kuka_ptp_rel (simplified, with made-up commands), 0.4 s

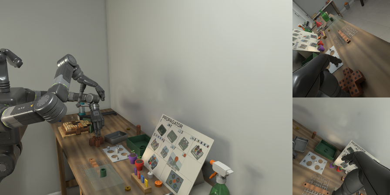R joints 110 40 -66 109 -98 102 -120, 438 -139 379, 0 0 -100, 99 10 0, 96, tips 15 -12 123, 21 106 124, 4 106 125, -13 107 122, -28 104 102. L joints 75 45 -76 95 101 -64 -39, 470 126 90, 0 0 -100, -13 99 0, 96, tips 15 12 123, 24 -104 125, 6 -106 126, -10 -40 66, -21 -39 60. Torso joints 310. Base. Camera 365 -1448 713, 27 93 -25, 96 -28 -1

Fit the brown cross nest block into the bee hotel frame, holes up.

R: PTP_REL {A1 -0.15, A2 0.05, A3 -0.07, A4 0.09, A5 -0.09, A6 -0.11, A7 0.03}
L: PTP_REL {A1 -1.63, A2 -0.27, A3 -1.90, A4 -1.09, A5 -0.54, A6 2.67, A7 -1.81}
SET_torso({t1 1.0})
